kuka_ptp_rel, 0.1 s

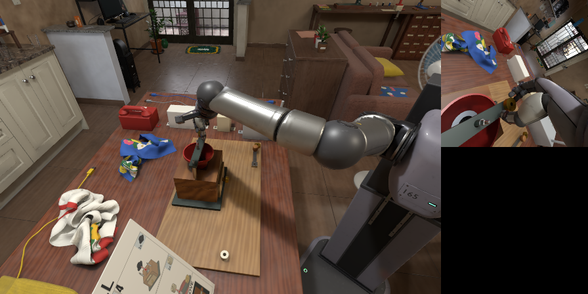R joints 112 -1 -90 89 48 -60 35, 339 -562 1062, 0 1 -100, -46 -89 -1, 29, tips 13 19 104, 20 60 106, 5 60 105, -8 33 54. Torso joints 751. Base. Camera 713 -104 1501, -54 -54 -65, -70 72 -1

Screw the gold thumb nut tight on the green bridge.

PTP_REL {A1 7.96, A2 1.37, A3 4.91, A4 3.28, A5 2.63, A6 6.97, A7 -16.18}
GRIP(28.8)
